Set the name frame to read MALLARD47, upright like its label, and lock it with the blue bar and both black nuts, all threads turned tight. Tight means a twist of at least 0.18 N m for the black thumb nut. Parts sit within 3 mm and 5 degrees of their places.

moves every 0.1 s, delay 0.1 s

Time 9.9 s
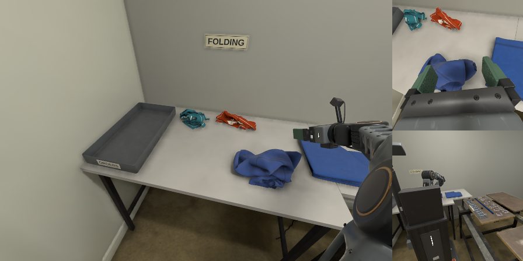C538 R606599375484557580598500520094e562546272 E509537

B509500501
B502500496
B500500489
B500500479
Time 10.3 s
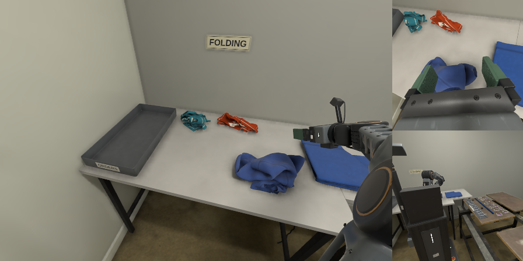C538 R606598375484557580598500520094e562546272 E509537

R501500500 B501500470
B502500463
R501500500 B502500457
B503500450
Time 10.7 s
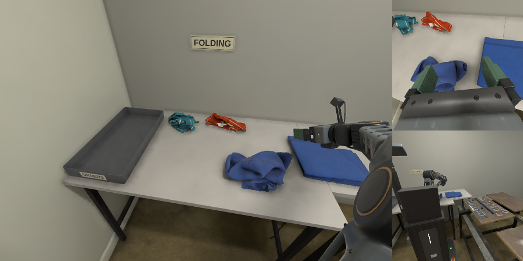C538 R606599375484557580598500520094e562546272 E509537

R501500499 B503500443
B503500437
B503500432
B504500428
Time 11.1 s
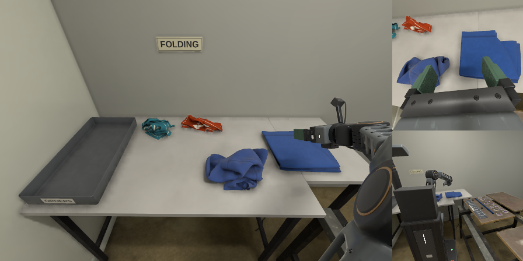C538 R606599375484557580598500520094e562546272 E509537

B504500424
R501500500 B504500420
B504500417
B505500416
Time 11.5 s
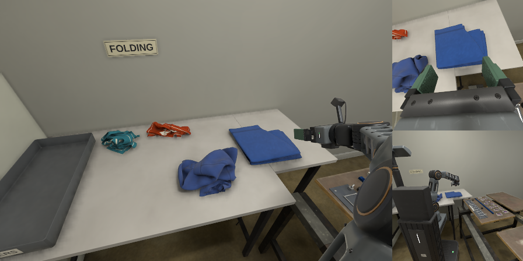C538 R607599375484557580598500520094e562546272 E509537

B505500416
B504500416
B504500417
B504500418
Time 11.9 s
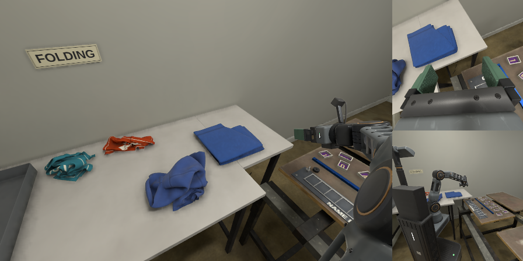C538 R607599375484557580598500520094e562546273 E509537

B504500422
B504500425
B504500430
B504500435
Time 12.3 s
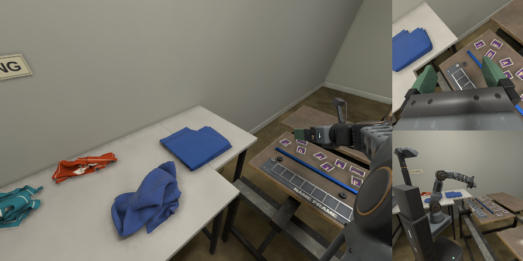C538 R607599375484557580598500520094e562546272 E509537

B503500441
R499500500 B503500447
B503500454
B502500462
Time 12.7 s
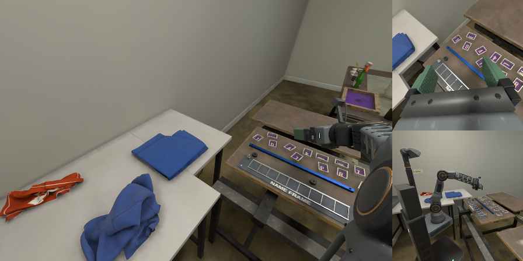C538 R606599375484557580598500520094e562546272 E509537

B501500469
R499499500 B501500478
B501500486
R499500501 B501500494
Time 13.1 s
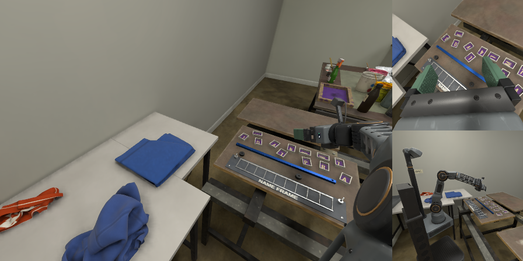C538 R606598375484557580598500520094e562546272 E509537

B503500492
B508500480
B515500462
R501501500 B521499447
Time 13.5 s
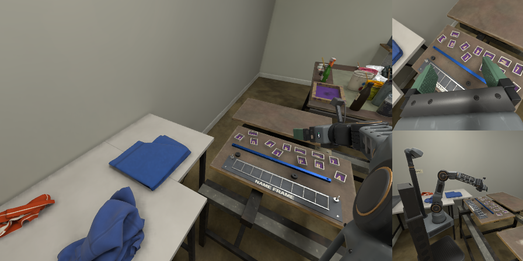C538 R606598375484557580598500520094e562546273 E509537

R502500500 B525499436
B527498430
R501500500 B528498427
B527498429
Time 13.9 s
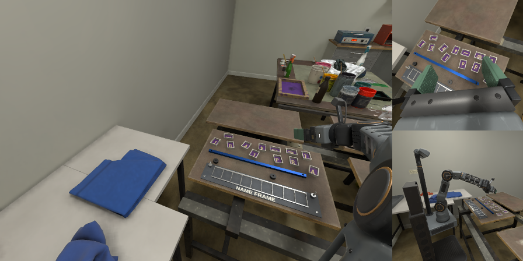C538 R607598375484557580598500520094e562546272 E509537

B525498436
B521499446
B516499460
R499500500 B510499475
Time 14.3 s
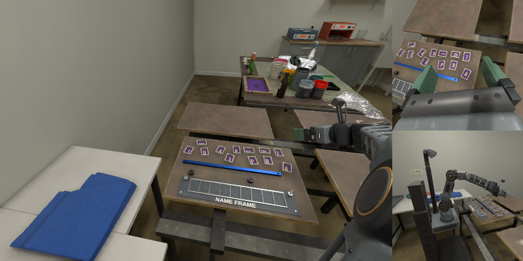C538 R607599375484557580598500520094e562546272 E509537

R498500500
R498500500
hold
hold
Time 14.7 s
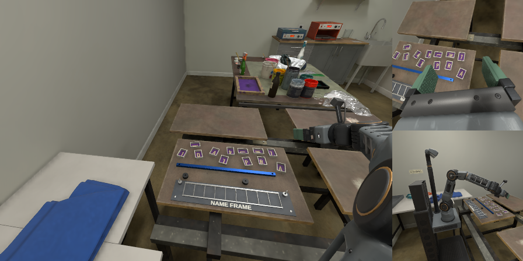C538 R606598375484557580598500520094e562546272 E509537

hold
hold
hold
R493502504500496500469 B500500500
R485504508500492500500
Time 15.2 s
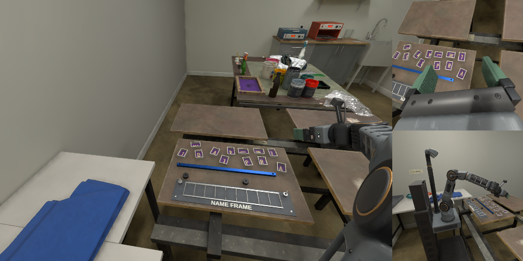C538 R606599375484557580598500520094e562546273 E509537

R477507513500487500500
R471510516500483500500
R468513518500481500500
R468515518500481500500
